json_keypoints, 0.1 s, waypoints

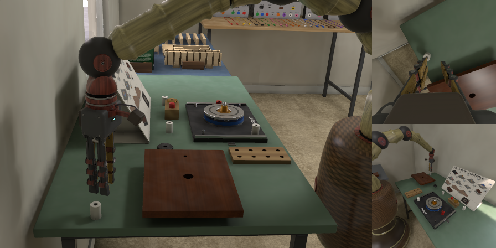R 682 422 86, 0 -1 -100, -2 -100 1, 38. Base. Camera 302 1187 577, 23 -89 -38, -96 -27 4
{"arm": {"points": [681.4, 423.0, 206.3, 682.2, 451.2, 86.0, 680.9, 392.8, 86.5]}, "base": [0.0, 0.0, 0.000]}

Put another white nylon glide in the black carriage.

{"arm": {"points": [693.6, 446.1, 193.0, 694.9, 475.3, 73.0, 693.1, 416.9, 73.0]}, "base": [0.8, -0.3, 0.000]}
